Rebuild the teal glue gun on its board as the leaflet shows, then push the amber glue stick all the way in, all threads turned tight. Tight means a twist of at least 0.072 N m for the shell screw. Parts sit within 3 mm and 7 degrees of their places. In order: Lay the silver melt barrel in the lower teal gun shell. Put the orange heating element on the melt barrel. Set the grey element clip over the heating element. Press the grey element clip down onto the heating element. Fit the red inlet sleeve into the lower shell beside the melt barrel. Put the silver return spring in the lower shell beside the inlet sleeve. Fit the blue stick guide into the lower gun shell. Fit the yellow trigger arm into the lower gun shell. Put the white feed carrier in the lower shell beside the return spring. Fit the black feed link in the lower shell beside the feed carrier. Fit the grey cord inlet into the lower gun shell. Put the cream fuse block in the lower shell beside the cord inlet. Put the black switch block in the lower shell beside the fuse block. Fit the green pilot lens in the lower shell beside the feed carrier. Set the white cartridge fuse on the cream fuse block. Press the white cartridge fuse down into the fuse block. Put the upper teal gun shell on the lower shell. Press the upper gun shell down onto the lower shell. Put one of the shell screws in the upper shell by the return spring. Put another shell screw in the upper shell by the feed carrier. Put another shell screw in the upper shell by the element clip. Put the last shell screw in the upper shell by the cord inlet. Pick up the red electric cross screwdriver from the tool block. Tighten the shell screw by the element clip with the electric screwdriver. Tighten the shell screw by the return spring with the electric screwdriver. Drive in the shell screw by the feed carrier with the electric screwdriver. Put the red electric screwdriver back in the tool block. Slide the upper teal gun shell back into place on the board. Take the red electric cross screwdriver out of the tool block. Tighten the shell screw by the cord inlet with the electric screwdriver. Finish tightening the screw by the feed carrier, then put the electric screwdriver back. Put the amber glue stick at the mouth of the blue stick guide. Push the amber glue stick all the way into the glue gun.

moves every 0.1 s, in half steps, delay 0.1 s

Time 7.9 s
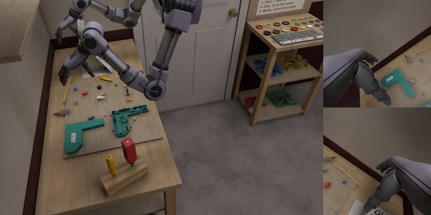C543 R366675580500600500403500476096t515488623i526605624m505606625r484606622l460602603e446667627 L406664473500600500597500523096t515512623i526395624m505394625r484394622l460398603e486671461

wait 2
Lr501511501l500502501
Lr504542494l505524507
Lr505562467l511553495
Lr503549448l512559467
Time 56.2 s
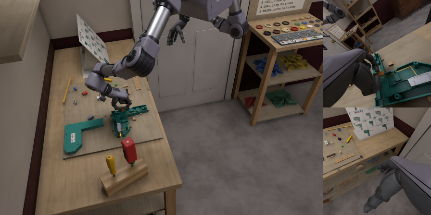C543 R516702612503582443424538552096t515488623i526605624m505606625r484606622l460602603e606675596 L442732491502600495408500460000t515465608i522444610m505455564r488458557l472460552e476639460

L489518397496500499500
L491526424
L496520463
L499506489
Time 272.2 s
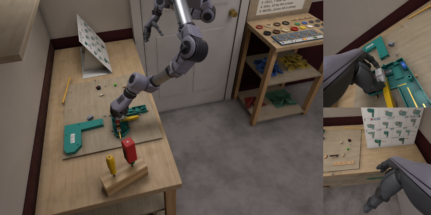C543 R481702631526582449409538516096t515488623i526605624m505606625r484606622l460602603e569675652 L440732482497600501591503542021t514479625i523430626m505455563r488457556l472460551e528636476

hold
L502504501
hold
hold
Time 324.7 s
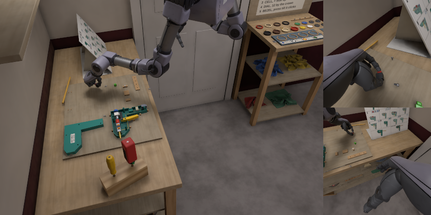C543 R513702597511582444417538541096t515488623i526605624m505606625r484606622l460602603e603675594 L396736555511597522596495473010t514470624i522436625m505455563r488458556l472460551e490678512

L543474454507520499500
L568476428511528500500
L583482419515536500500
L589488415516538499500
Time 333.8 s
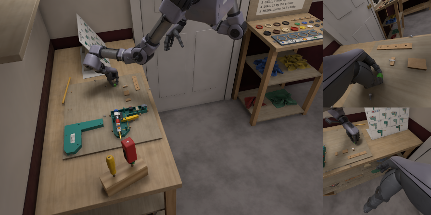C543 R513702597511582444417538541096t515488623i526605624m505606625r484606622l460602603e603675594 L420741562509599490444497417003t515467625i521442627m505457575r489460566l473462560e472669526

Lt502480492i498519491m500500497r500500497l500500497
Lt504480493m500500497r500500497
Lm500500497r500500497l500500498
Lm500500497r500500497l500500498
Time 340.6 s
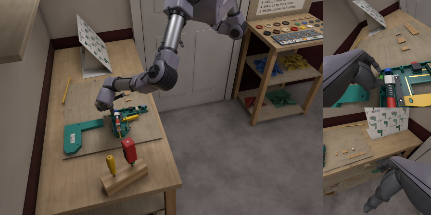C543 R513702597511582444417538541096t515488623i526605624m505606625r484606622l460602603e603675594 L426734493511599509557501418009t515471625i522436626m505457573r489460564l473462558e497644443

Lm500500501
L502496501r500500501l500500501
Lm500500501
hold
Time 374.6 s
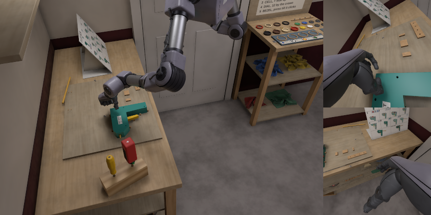C543 R513702597510582444417538541096t515488623i526605624m505606625r484606622l460602603e603675593 L429731498509600501565495424013t515473609i523434610m505457575r489460566l473463560e502645443

L467510496501544494500t500499500m500500501r500500501l500500501
L464512497503548493500t500497500m500500501r500500501l500500501
L458514496503552493500t500496500
L456518495501556492500t500500499i500502500
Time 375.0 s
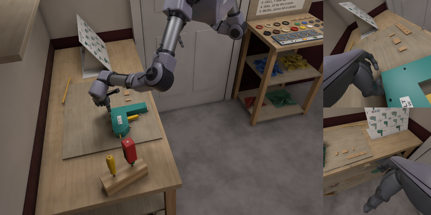C543 R513702597511582444417538541096t515488623i526605624m505606625r484606622l460602603e603675593 L422733497514599499538493408012t515473608i522436610m505457574r489460566l473462560e492651450

L458528496501556492500t500496498i499506497m500500498r500500498l500500498
L464534497501548494500t500499500i500499500m500499500r500499500l500501500
L480524500500530496500t500498500i500501499m500500499r500500499l500501500
Lt500500501i500497501m500500501r500500501l500500501
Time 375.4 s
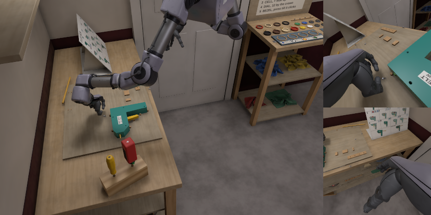C543 R513702597510582444417538541096t515488623i526605624m505606625r484606622l460602603e603675593 L413738496518598495500495400007t516470607i522440608m505456573r489460565l473463559e476660471

hold
Li500498501
L498500499498502499500
L508506497498508499500
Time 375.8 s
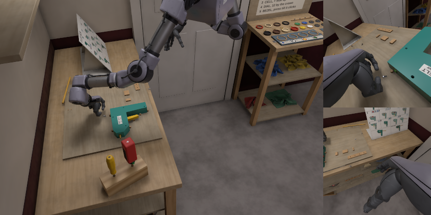C543 R513702597511582444417538541096t515488623i526605624m505606625r484606622l460602603e603675593 L412739496519598494495495400008t515470608i522437609m505456574r489460566l473463560e473661475

L517514497500512500500
L516528499500508500500
L507538499
L499530502
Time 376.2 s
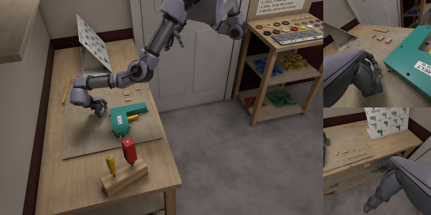C543 R513702597511582444417538541096t515488623i526605624m505606625r484606622l460602603e603675593 L415742496518598492489495401008t515470608i522437609m505456574r489460566l473463560e473662477

L498518499
hold
L500502500
hold
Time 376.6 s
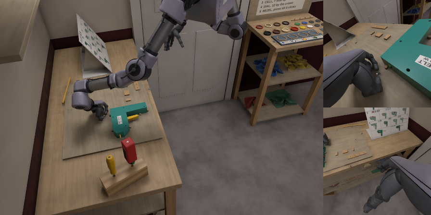C543 R513702597511582444417538541096t515488623i526605624m505606625r484606622l460602603e603675593 L415747496519598492489495401008t515470608i522437609m505456574r489460566l473463560e471662481

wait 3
L500502500
hold
L500502500
hold
hold
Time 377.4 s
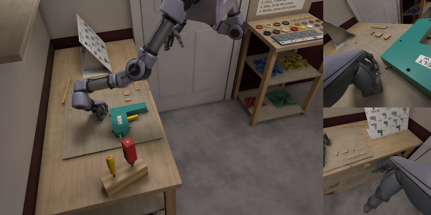C543 R513702597511582444417538541096t515488623i526605624m505606625r484606622l460602603e603675593 L415747496518598492489495401008t515470608i522437609m505456574r489460566l473463560e470662481

Lt500497500i500502500
Lt500495500i500504500
hold
L503502499t500497500i500504500
Li500504500
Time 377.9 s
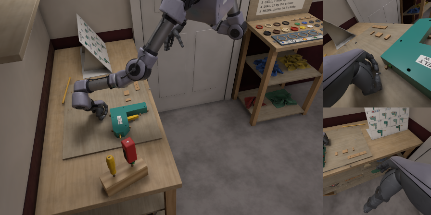C543 R513702597511582444417538541096t515488623i526605624m505606625r484606622l460602603e603675593 L415747496518598492489495401002t516466608i522440609m505456574r489460566l473463560e470662481

Lt500498501i500504501
Lt500498501i500504501
Lt500497500i500504500
Lt500500499i500501499
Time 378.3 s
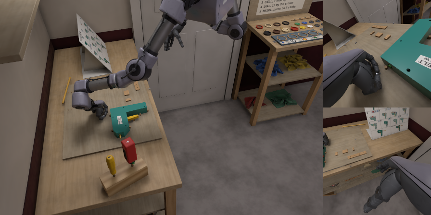C543 R513702597510582444417538541096t515488623i526605624m505606625r484606622l460602603e603675593 L415747496518598492489494401000t516464609i522444610m505456574r489460566l473463560e471662481

Lt500499498i500502498m500500498r500500498l500500498
Lm500500497r500500497
Lt501498500m500500497r500500497l500500497
Lm500500497r500500497
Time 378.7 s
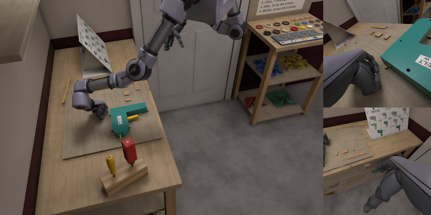C543 R513702597511582444417538541096t515488623i526605624m505606625r484606622l460602603e603675593 L415747496518598492489494401000t515464607i522446608m505456572r489460564l473463558e471662481

Lt500498500m500500497r500499498l500499498
hold
L500498500l500499499
L500494500r500500499
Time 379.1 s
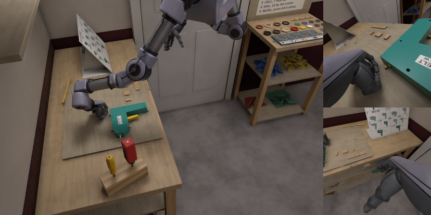C543 R513702597511582444417538541096t515488623i526605624m505606625r484606622l460602603e603675593 L415747496518598492489494401000t515463608i522445608m505456569r488459561l473462555e471662481

L500488500
L500484500
L500482500i500501500
L500482500t500501501i500499502m500500506r500501506l500501504
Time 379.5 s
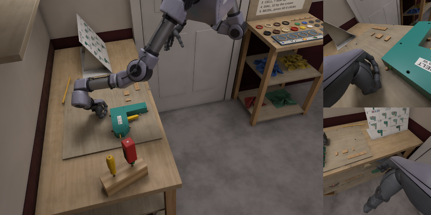C543 R513702597511582444417538541096t515488623i526605624m505606625r484606622l460602603e603675594 L415744496518598492488494401000t515462607i521447608m505456569r488459560l473461555e472662479

L500484500t500497501i500502502
Lt500496501i500504501
Lt500495500
Lt500499499i500502498
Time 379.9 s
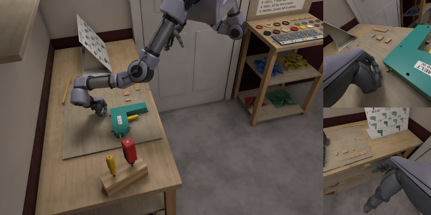C543 R513702597511582444417538541096t515488623i526605624m505606625r484606622l460602603e603675594 L415742496518598492489494401000t515460609i521449610m505456574r489460566l473462559e473662476

Lt500500499i500500499
Lt500505499i500495499
Lt500509500i501490500
Lt500509500i501490500
hold
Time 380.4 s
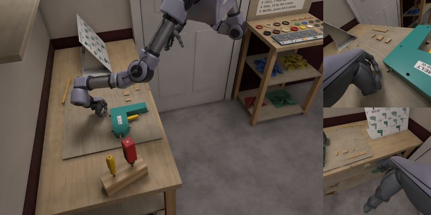C543 R513702597511582444417538541096t515488623i526605624m505606625r484606622l460602603e603675594 L415742496518598492489494401002t515466608i522442609m505456574r489460566l473462559e473662476

Li500497500
hold
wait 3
L496494500
L486484502
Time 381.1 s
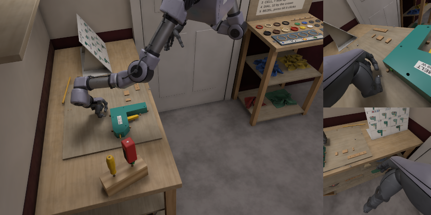C543 R513702597511582444417538541096t515488623i526605624m505606625r484606622l460602603e603675593 L415742496518598492489494401008t515470608i522437609m505456574r489460566l473462559e473662476

L483482503
hold
hold
L500500500
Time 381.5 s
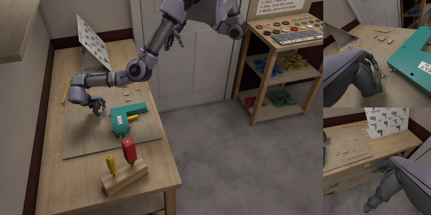C543 R513702597511582444417538541096t515488623i526605624m505606625r484606622l460602603e603675593 L412739496518598492489494401008t515470608i522437609m505456574r489460566l473462559e472661477

hold
hold
L506508501500510500500
L512518503500518500500
L509530504500514500500
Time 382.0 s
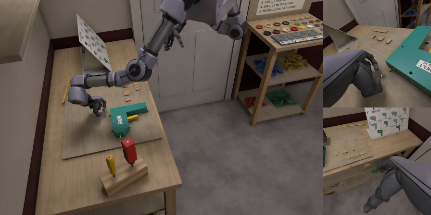C543 R513702597511582444417538541096t515488623i526605624m505606625r484606622l460602603e603675593 L413740496518598492484495401008t515470608i522437609m505456574r489460566l473462559e471661478

L503536499
L500530500
L499516502
L500506500
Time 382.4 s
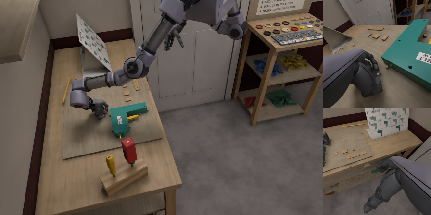C543 R513702597510582444417538541096t515488623i526605624m505606625r484606622l460602603e603675593 L414747496518598491480495402008t515470608i522437609m505456574r489460566l473462559e468662484

hold
hold
Lt501497501i500501501
Lt501494500i500504500
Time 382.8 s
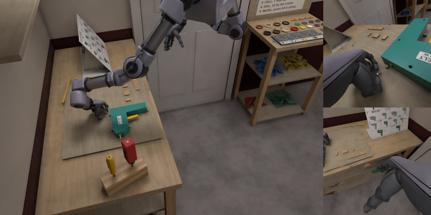C543 R513702597511582444417538541096t515488623i526605624m505606625r484606622l460602603e603675593 L414747497518598491480494402008t515470608i522437609m505456574r489460566l473462559e467662485

Lt500494500
Li500505500
L500502500i500504500
Lt500499500i500504500
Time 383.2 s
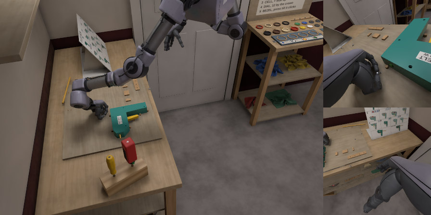C543 R513702597511582444417538541096t515488623i526605624m505606625r484606622l460602603e603675594 L414747496518598491480494402000t515464608i522442609m505456574r489460566l473462559e467662485

Lt500498500i500505500
Lt500500499i500501499m500500499r500500499
Lm500500497r500500497l500500498
Lt501497499i500502499
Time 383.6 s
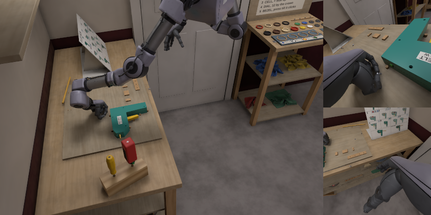C543 R513702597511582444417538541096t515488623i526605624m505606625r484606622l460602603e603675594 L414747497518598491480494402000t515464608i522444609m505456574r489460566l473462559e467662485

Lm500500497r500500497l500500497
Lm500500497r500499498
Lr500499498l500499498
L500500500t500498499m500500498
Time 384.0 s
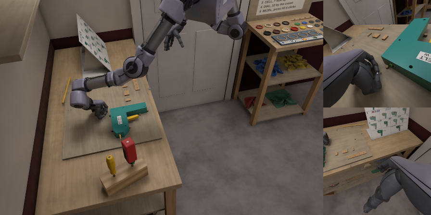C543 R513702597511582444417538541096t515488623i526605624m505606625r484606622l460602603e603675593 L414747497518598491480494402000t516463608i522444609m505456570r489459562l473462556e467662485

L502496501r500500499
L502490501
L501486498
L501484498
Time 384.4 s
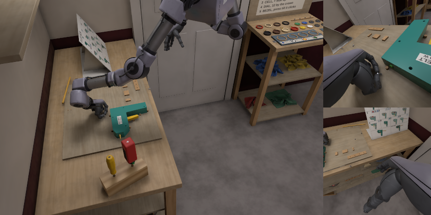C543 R513702597511582444417538541096t515488623i526605624m505606625r484606622l460602603e603675594 L414746497518598491480494402000t515463608i522445609m505456568r489459561l473461555e468662484

L500482500
L500482500
L500488500
hold
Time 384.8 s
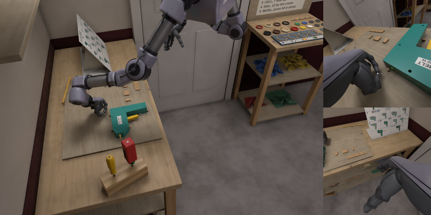C543 R513702597511582444417538541096t515488623i526605624m505606625r484606622l460602603e603675594 L414742496517598490480494402000t515463608i522445609m505456568r489459561l473461555e470662481

hold
hold
L498468499485492493500
L495440498469484486500
L482440492457478489500
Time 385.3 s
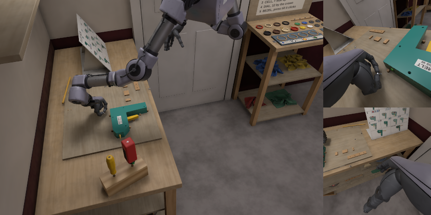C543 R513702597511582444417538541096t515488623i526605624m505606625r484606622l460602603e603675594 L414739496520597487482491402000t515463608i522445609m505456568r489459561l473461555e471662479

L466452482450470499500
L451468467453466516500
L439480446456466528500
L439490422458468534500
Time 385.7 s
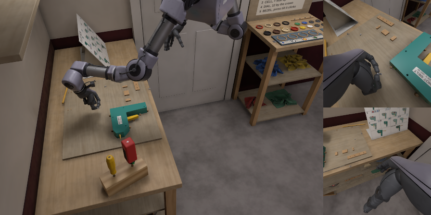C543 R513702597511582444417538541096t515488623i526605624m505606625r484606622l460602603e603675593 L407728491525588461503459409000t515463608i522445609m505456568r489459561l473461555e471662480

L444492402457470536500
L464494387456472533500
L480494379459476527500
L496494373459478523500
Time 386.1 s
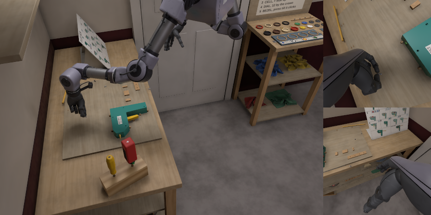C543 R513702597510582444417538541096t515488623i526605624m505606625r484606622l460602603e603675594 L396726471517578439535438430000t515463608i522445609m505456568r489459561l473461555e472661476

L508492372456478520500
L519494375453478521500
L527492378453478522500
L531490398453478531500
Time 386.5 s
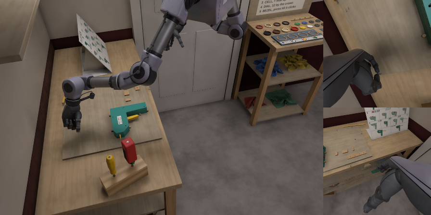C543 R513702597511582444417538541096t515488623i526605624m505606625r484606622l460602603e603675594 L397723443519558421555427460000t515463608i522445609m505456568r489459561l473461555e477660469

L528488418455482541500
L522492451462490551500
L514492478468498556500
L510492502478508558500
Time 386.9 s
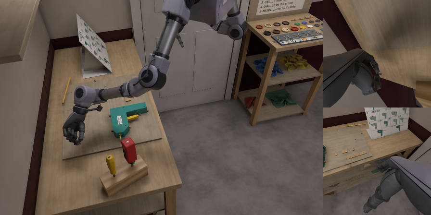C543 R513702597511582444417538541096t515488623i526605624m505606625r484606622l460602603e603675594 L402720426517536408579439491000t515463608i522445609m505456568r489459561l473461555e488661463

L509494519484518559500
L508496536492528556500
L508500554499538550500
L511500569504548544500
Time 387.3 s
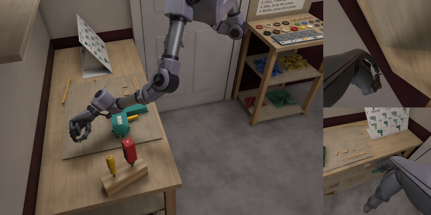C543 R513702597511582444417538541096t515488623i526605624m505606625r484606622l460602603e603675594 L403717429493528404596477486000t515463608i522445609m505456568r489459561l473461555e501662459

L515504584509554537500
L521508599515556524500
L527508611519556515500
L537508611520552509500
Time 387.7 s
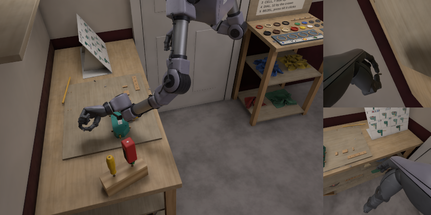C543 R513702597511582444417539541096t515488623i526605624m505606625r484606622l460602603e603675593 L404717448451526417587505450000t515463608i522445609m505456568r489459561l473461555e511660454

L551510611520548505500
L568512608520546500500
L578514595519546498500t501499500i500503498
L578520564513550491500
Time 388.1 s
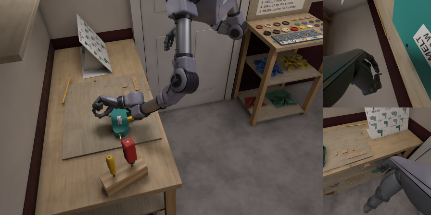C543 R513702597511582444417538541096t515488623i526605624m505606625r484606622l460602603e603675593 L413719474424533444564518425000t515463608i522445609m505456568r489459561l473461555e519656450

L568532533507552484500
L545548507502542477500
L520560494499528473500
L506542492498514481500
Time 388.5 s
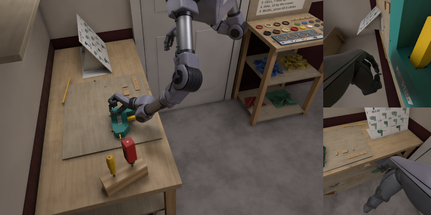C543 R513702597511582444417538541096t515488623i526605624m505606625r484606622l460602603e603675594 L427726484414545475537519409000t515463608i522445609m505456568r489459561l473461555e519647443

hold
L501502498
L500500500501500498500
hold
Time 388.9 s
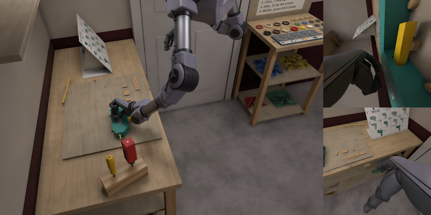C543 R513702597511582444417538541096t515488623i526605624m505606625r484606622l460602603e603675593 L428732484417551479532515407000t516463608i522445609m505456568r489459561l473461555e516647442

hold
L500504500
L500508500
hold
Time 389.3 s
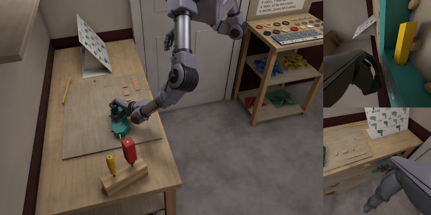C543 R513702597511582444417538541096t515488623i526605624m505606625r484606622l460602603e603675593 L428732484417552480532515407000t516463608i522445609m505456568r489459561l473461555e516647442

hold
hold
L501502498
hold
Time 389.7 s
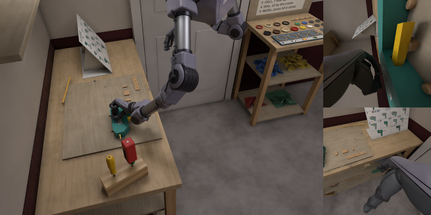C543 R513702597511582444417538541096t515488623i526605624m505606625r484606622l460602603e603675593 L428733484417552480532515407000t516463608i522445609m505456568r489459561l473461555e516647443

L500502500
L498504499
hold
L500502500
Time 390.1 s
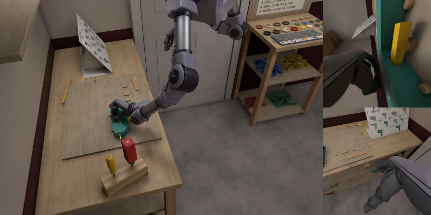C543 R513702597511582444417538541096t515488623i526605624m505606625r484606622l460602603e603675593 L428734483417552480532515407000t516463608i522445609m505456568r489459561l473461555e516648443

L500502500
L500504500
hold
L500502500
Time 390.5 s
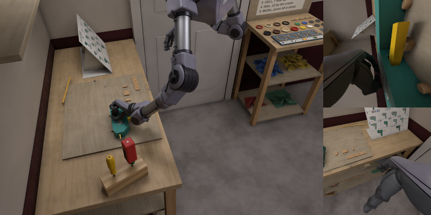C543 R513702597511582444417538541096t515488623i526605624m505606625r484606622l460602603e603675593 L428734483417552480532515407000t516463608i522445609m505456568r489459561l473461555e516648443

hold
L500500500
hold
Lt500498499i500501500
